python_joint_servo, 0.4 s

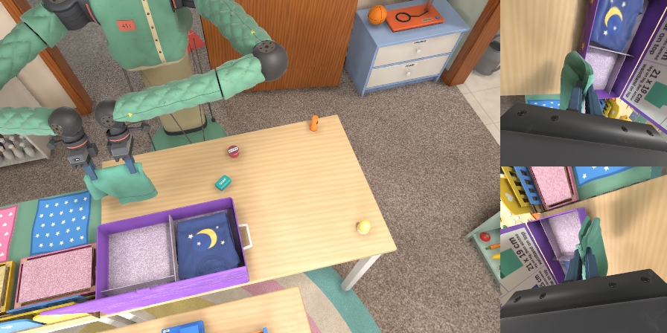R joints 75 53 -73 123 -115 91 156, 715 -213 1072, 35 0 -94, -94 0 -35, 8. L joints 95 23 -96 111 71 -84 1, 718 -83 1071, 35 0 -94, 94 0 35, 8. Torso joints 729. Base. Camera 1391 236 2048, -52 6 -85, 20 98 -5
right.servo_j([1.304, 0.930, -1.266, 2.153, -2.000, 1.587, 2.729])
right.gripper.move(0.008)
left.servo_j([1.654, 0.393, -1.674, 1.943, 1.246, -1.471, 0.013])
left.gripper.move(0.008)
torso.move(0.729)
base.move(0.000, 0.000, 0.000)

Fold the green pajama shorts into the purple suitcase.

right.servo_j([1.344, 0.850, -1.281, 1.949, -2.012, 1.540, 2.614])
right.gripper.move(0.005)
left.servo_j([1.657, 0.362, -1.673, 1.745, 1.246, -1.424, -0.145])
left.gripper.move(0.005)
